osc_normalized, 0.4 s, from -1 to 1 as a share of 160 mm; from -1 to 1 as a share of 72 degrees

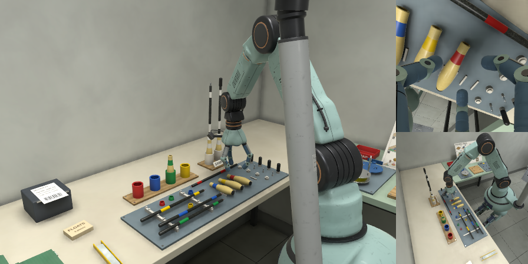R 384 -167 61, -7 -1 -100, -1 -100 1, 58, tips 0 -37 146, 32 19 147, -32 19 146. Base. Camera -342 762 603, 67 -67 -33, -71 -71 1

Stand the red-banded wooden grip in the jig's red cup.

[-0.013, -0.008, -0.048, 0.004, 0.014, 0.000, 0.18, 0.000, 0.000, 0.000, 0.000, 0.000, 0.000, 0.000, 0.000, 0.000, 0.000, 0.000, 0.000]
